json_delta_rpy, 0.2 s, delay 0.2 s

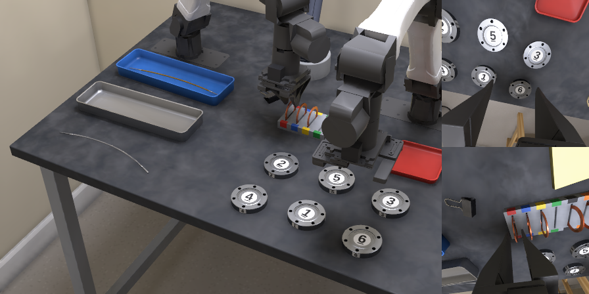R 200 53 53, 14 0 -99, 3 100 0, 22. L 401 291 112, 1 -1 -100, -6 100 -1, 75. Camera 1346 611 957, -65 -43 -63, -51 86 -5

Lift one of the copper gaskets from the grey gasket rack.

{"right": {"position": {"x": 0.0, "y": 0.0, "z": -0.8}, "grip": 0.00}}
